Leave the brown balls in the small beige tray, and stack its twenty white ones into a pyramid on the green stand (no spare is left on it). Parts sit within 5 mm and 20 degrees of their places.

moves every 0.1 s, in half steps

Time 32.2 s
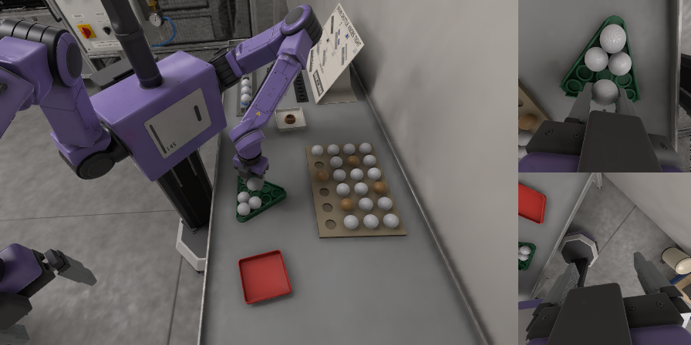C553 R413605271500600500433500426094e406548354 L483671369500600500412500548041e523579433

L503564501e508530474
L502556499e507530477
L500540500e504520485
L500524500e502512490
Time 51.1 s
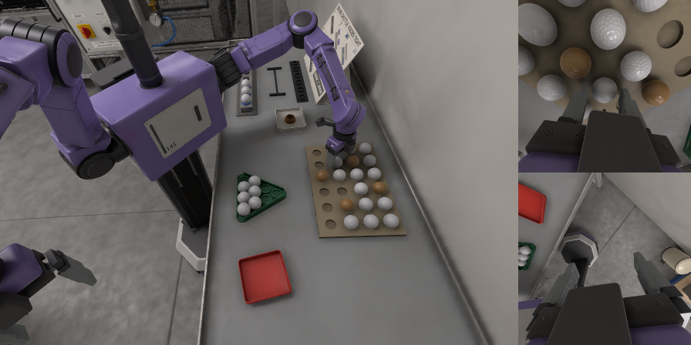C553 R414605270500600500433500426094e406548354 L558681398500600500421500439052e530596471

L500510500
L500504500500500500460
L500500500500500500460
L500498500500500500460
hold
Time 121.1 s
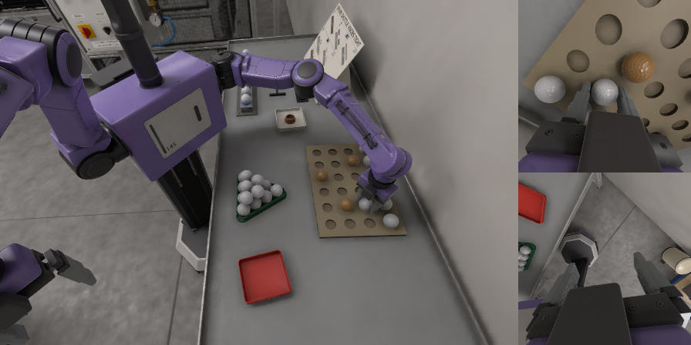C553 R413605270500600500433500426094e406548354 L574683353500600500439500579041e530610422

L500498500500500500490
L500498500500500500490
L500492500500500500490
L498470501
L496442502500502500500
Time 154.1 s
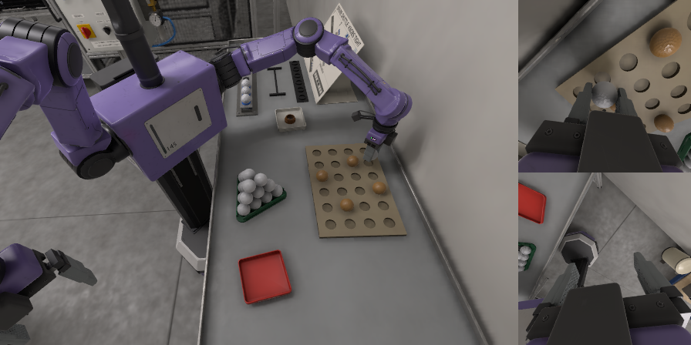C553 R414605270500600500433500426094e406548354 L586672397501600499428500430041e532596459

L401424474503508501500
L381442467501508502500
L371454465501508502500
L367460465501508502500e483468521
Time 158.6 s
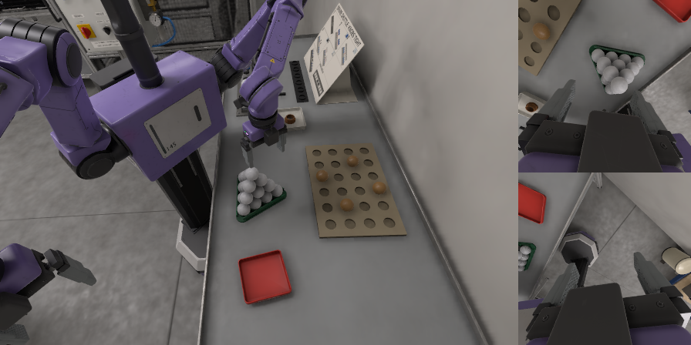C553 R413605270500600500433500426094e406548354 L497635369499600500415499448094e515565449

L568490505
L541496504
hold
hold
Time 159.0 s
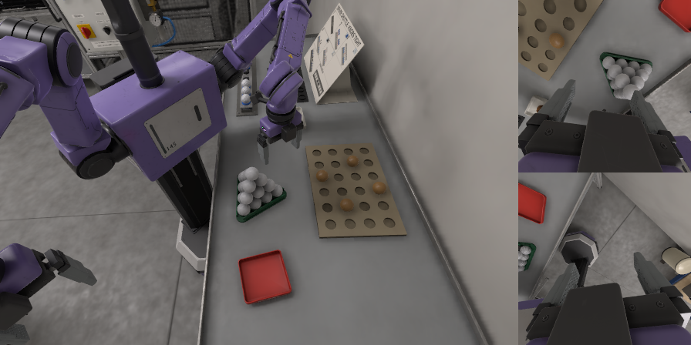C553 R414605270500600500433500426094e406548354 L505634370499600500415500448094e517567452

hold
hold
hold
hold
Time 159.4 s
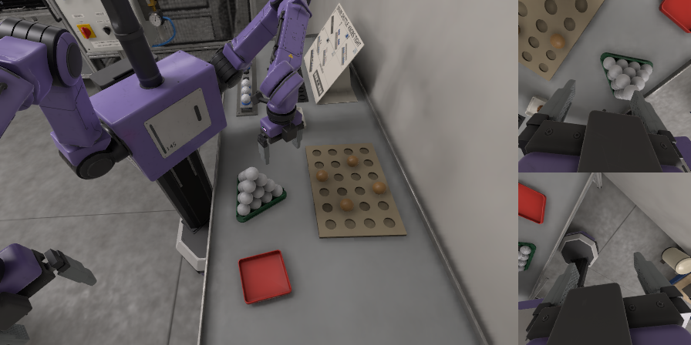C553 R413605270500600500433500426094e406548354 L506634370500600500415500448094e517567452

hold
hold
hold
hold
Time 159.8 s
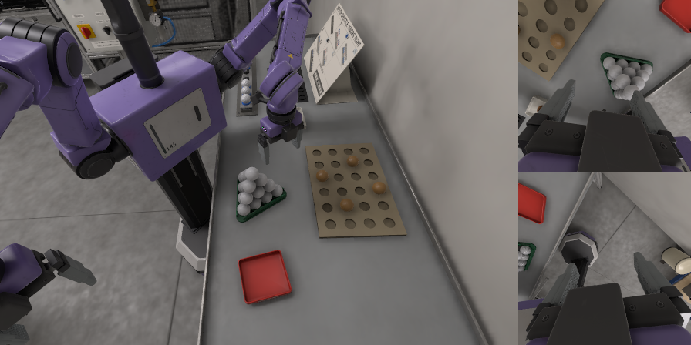C553 R413605270500600500433500426094e406548354 L506634370500600500415500448094e517567452

done
